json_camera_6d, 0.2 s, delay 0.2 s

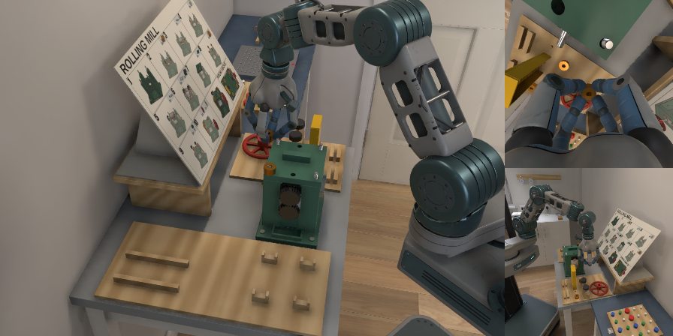R 39 -86 1239, -6 76 64, -92 -29 25, 21, tips 0 -20 157, 20 0 158, 0 20 157, -20 0 157. Base. Camera 849, 0 -77 -63
{"arm": {"position": [0.039, -0.086, 1.239], "rotation": [-0.381, 0.577, -0.723, -0.922, -0.292, 0.253], "gripper": 0.021, "thumb": [0.000, -0.020, 0.157], "index": [0.020, 0.000, 0.158], "middle": [0.000, 0.020, 0.157], "ring": [-0.020, 0.000, 0.157]}, "base": [0.000, 0.000, 0.000]}

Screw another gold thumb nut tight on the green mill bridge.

{"arm": {"position": [0.075, -0.112, 1.200], "rotation": [0.362, 0.587, -0.724, -0.932, 0.219, -0.289], "gripper": 0.006, "thumb": [0.000, -0.016, 0.155], "index": [0.012, 0.000, 0.154], "middle": [0.000, 0.013, 0.154], "ring": [-0.013, 0.000, 0.154]}, "base": [0.000, 0.000, 0.000]}
